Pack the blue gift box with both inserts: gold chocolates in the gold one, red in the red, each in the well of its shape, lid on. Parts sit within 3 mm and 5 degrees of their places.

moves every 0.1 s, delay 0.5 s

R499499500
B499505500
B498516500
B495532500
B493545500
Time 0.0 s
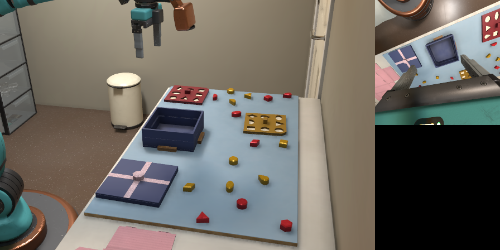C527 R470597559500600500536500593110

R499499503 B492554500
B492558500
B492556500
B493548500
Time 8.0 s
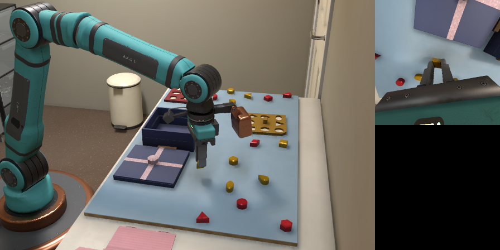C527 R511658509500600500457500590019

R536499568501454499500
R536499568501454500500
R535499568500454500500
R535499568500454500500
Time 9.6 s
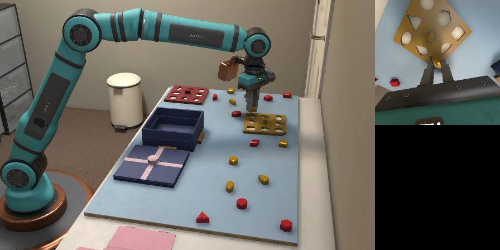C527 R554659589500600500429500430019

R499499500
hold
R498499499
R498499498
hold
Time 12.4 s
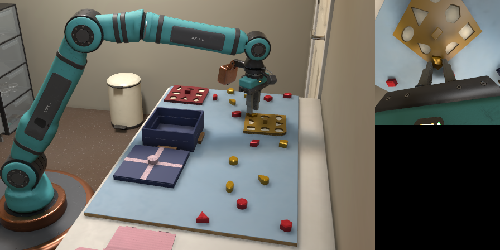C527 R554662591500600500429500429025

R480498543500519500500
R485499531500514500500
R490498519500509500500
R495498509
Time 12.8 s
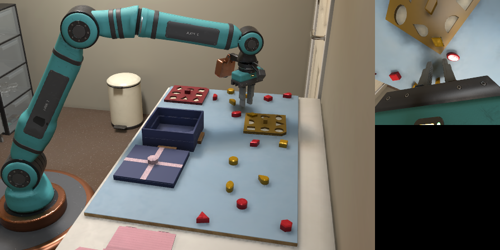C527 R548661605500600500416500446025

hold
hold
hold
hold
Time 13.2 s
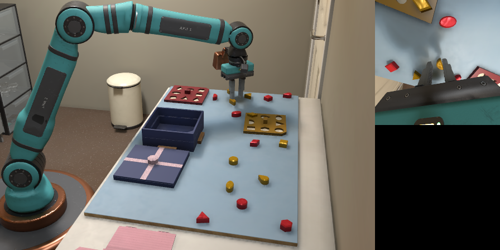C527 R542661619500600499406500465025

hold
hold
R498498499
hold
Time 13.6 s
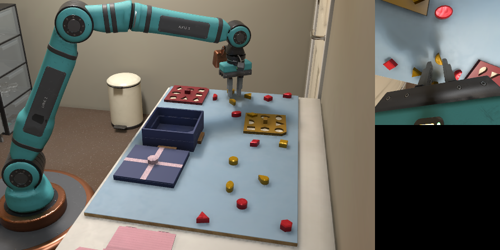C527 R541661621500600500406500467025

hold
R498498500500494500500
R498499500500488500500
R497499500500483500500
R497499500501482499500
R498503500501487499500
R498508500
R499512500500498500500
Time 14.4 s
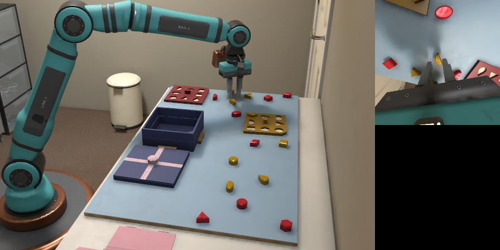C527 R541661621500600500408500460025

R499513500
R499510500
R499506500500500500497
R499502499
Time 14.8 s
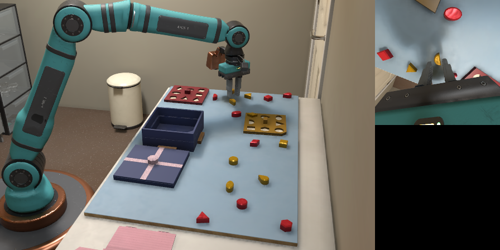C527 R541662621501600500415501447025

R499500499500500500497
hold
R499498500500500500497
R499498500
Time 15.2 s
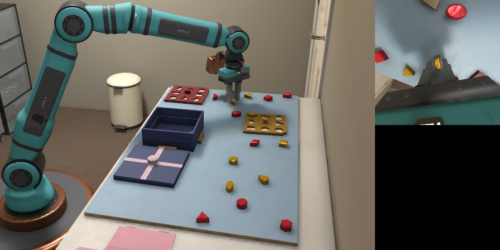C527 R541667621500600500415500447022

R499498500500500500497
hold
R499497499
R499491499
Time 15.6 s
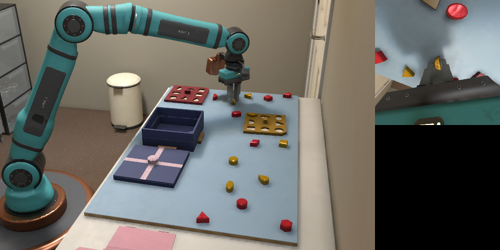C527 R541667621500600500415500447017

R499483497500502500500
R502477488500506500500
R505476476500512500500
R511483457500521500500
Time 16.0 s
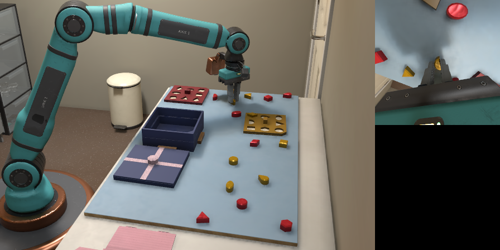C527 R541667621500600500415500447016

R515490441500528500500
R518496429500534500500
R519498425500536499500
R518498429500534499500
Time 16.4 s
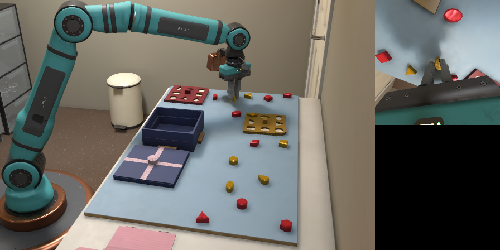C527 R542660616500600500411500455016

R516498438499530499500
R511499456499522500500
R506498472499514500500
hold
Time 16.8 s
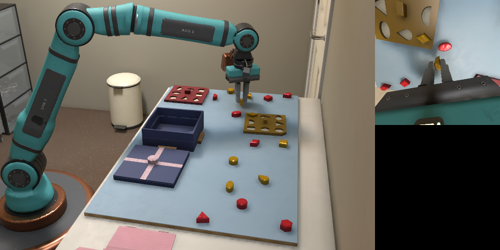C527 R548659596500600501401500486016

hold
hold
R499499499
hold
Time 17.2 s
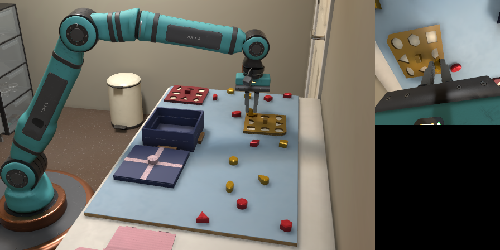C527 R552659580500600500401500515016

hold
R499507499
R499514499
R499518499
R499515499
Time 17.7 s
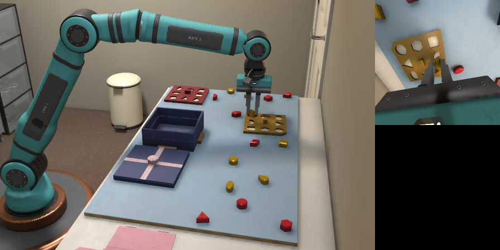C527 R552659578500600500402500517016

R499509499
R499505500
R499503500
R499501500500500500506
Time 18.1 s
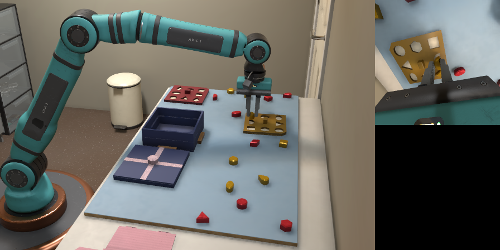C527 R553664578500600500402500517016

hold
hold
hold
hold
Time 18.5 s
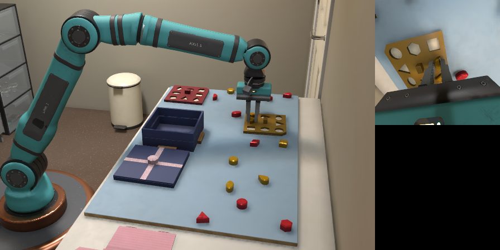C527 R553666578500600500401500517016

R499496499
R499492499
R498488499
R498484497500500500506
R495482488
R492482476
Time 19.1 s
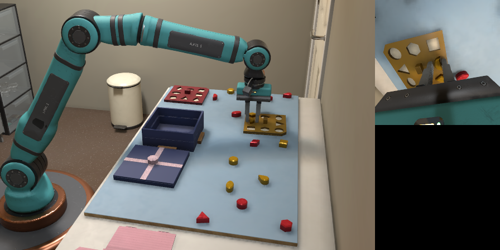C527 R553666578500600500401500517022

R487485458
R483489443
R479493431500501499500
R477496426
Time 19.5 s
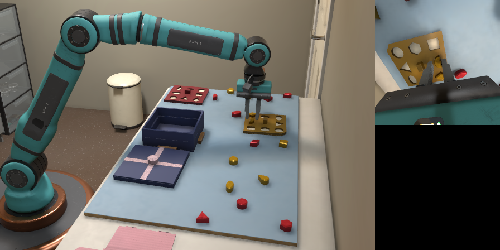C527 R552662577500600500401500517028

R476497425
R476499424
R477501424
R477501424
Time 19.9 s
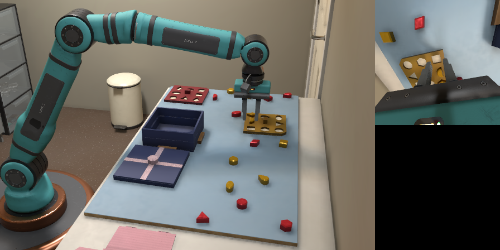C527 R547658557500600500402500518028

R477502424500501501500
R476503424
R476503424
R477504426
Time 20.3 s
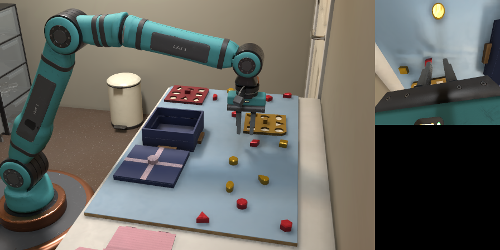C527 R540658535501600500402501518028

R479503432
R482503441
R486502458
R491501474
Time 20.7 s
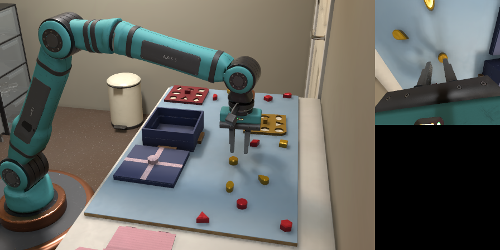C527 R533659509500600501402500519028

R496500488
hold
hold
R499499501
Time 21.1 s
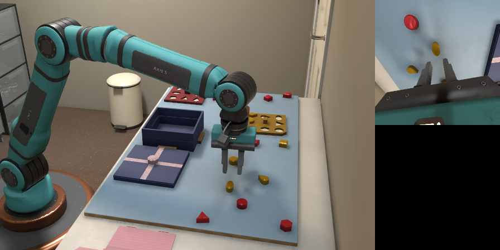C527 R526661487500600501402500519028

hold
hold
hold
hold
